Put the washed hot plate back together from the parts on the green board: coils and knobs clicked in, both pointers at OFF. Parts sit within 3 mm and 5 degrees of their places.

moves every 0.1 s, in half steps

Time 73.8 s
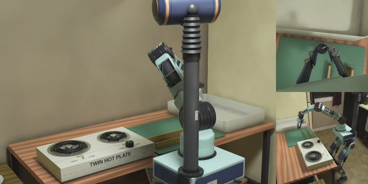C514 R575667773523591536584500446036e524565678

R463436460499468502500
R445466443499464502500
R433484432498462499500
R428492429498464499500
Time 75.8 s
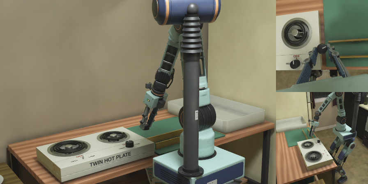C514 R503654699469591529568500573036e547527622

R428496429499462502500
R428496429499462502500
R429496431499464502500
R427498430497462501500
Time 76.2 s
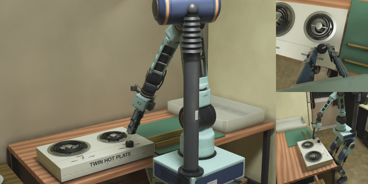C514 R488653684463591519545500589036e547526619

R426498432498462499500
R428498433500462500500
R427498430499462502500
R427498430499464502500
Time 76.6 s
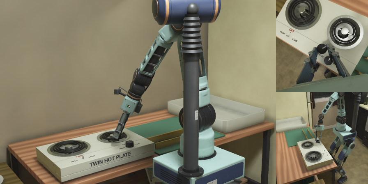C514 R472653669459591507517500598036e544527619

R426498432499464502500
R426500432499462502500
R425500429499462502500e463508504
R427498430499464502500
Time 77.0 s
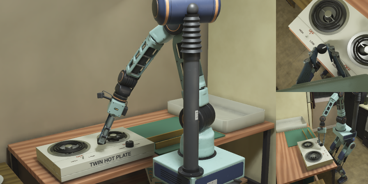C514 R456653654459591495490501599036e537528621

R427498430500464500500
R434500439500466500500
R447506451499472502500
R462510466499482502500
